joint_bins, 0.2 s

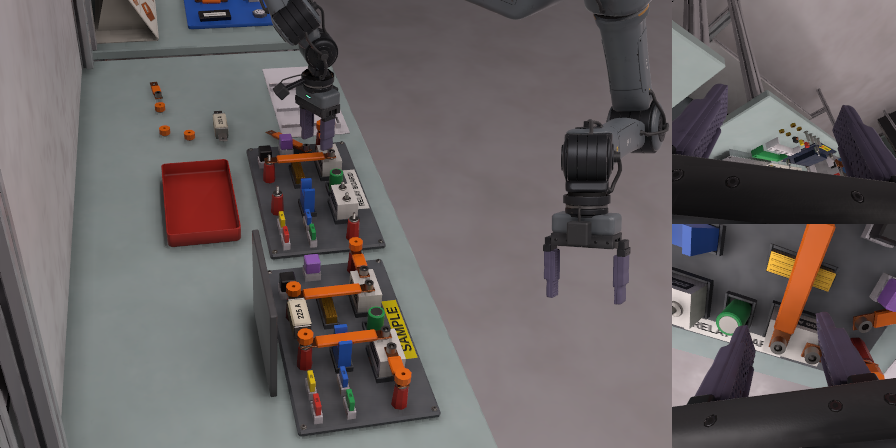R joints 70 54 -120 128 -52 -36 -24, 248 -225 117, 3 6 -100, -7 -100 -6, 56. L joints -18 15 20 126 17 -89 -16, 363 505 237, 31 41 -86, -26 90 34, 94. Torso joints 628. Base. Camera 1332 897 1098, -57 -55 -61, -72 69 5

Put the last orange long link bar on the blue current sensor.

120 157 129 132 145 127 146 151 128 128 128 128 128 128 128 255 128 128 128 128
